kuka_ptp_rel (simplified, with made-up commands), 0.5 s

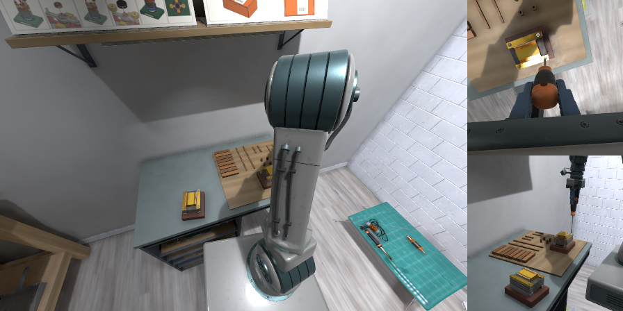R joints -15 15 -49 112 14 58 -35, 435 -194 273, 0 0 -100, -10 -100 0, 31. Torso joints 588. Base. Camera 2 136 749, 67 -11 -73, -17 -99 0

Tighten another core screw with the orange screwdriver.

PTP_REL {A1 9.01, A2 -2.23, A3 11.18, A4 -0.04, A5 -4.37, A6 -0.38, A7 -52.74}
GRIP(21.4)
